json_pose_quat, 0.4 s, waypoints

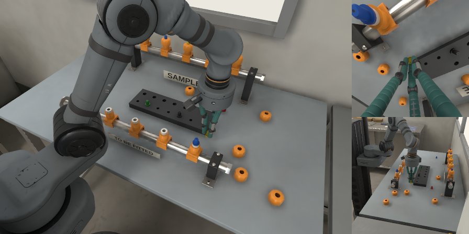R 480 -273 47, 0 0 -100, -20 98 0, 11. Base. Camera -2 -379 600, 64 30 -71, 43 -90 1
{"arm": {"position": [0.480, -0.273, 0.047], "rotation": [0.002, -0.103, 0.995, 0.001], "gripper": 0.011}, "base": [0.000, 0.000, 0.000]}

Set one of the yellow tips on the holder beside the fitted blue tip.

{"arm": {"position": [0.414, -0.206, 0.155], "gripper": 0.009}}
